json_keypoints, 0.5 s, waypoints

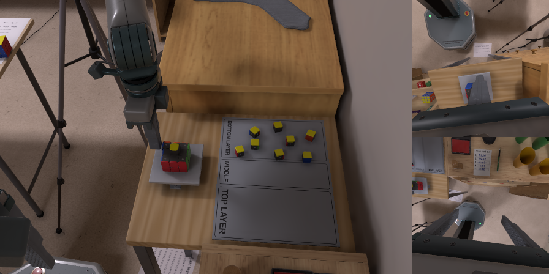R 422 -131 1196, 0 0 -100, 0 -100 0, 128. L 413 317 929, 0 -1 -100, -8 100 -1, 0. Base. Camera 648 -197 1603, -14 62 -77, 98 17 -5
{"right": {"points": [422.2, -130.9, 1316.4, 422.0, -57.1, 1196.2, 421.9, -205.1, 1196.5]}, "left": {"points": [413.2, 317.6, 1049.5, 412.6, 326.8, 929.4, 414.2, 306.8, 929.5]}, "base": [0.0, 0.0, 0.000]}

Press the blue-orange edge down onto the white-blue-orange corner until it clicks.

{"right": {"points": [422.0, -131.2, 1316.3, 421.9, -57.3, 1196.3, 421.9, -205.3, 1196.4]}, "left": {"points": [420.3, 318.2, 1049.3, 420.0, 327.5, 929.3, 421.6, 307.5, 929.4]}}
